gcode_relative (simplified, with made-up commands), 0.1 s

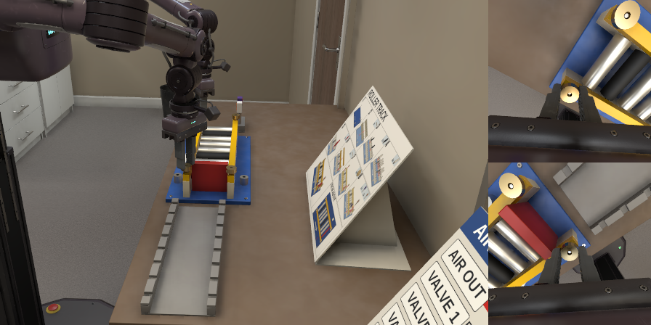R 429 -56 92, -1 0 -100, -55 -84 0, 24. L 429 339 80, -1 0 -100, 46 -89 0, 24. Base. Camera 565 -1103 573, 0 91 -42, 100 1 3

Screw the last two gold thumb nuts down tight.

T1 G91 G1 X-0.5 Y0.2 Z0.0 A-0.2 B-0.3 C-11.9 S16.6
T2 G91 G1 X0.0 Y0.0 Z0.0 A0.0 B-0.2 C-11.9 S0.4
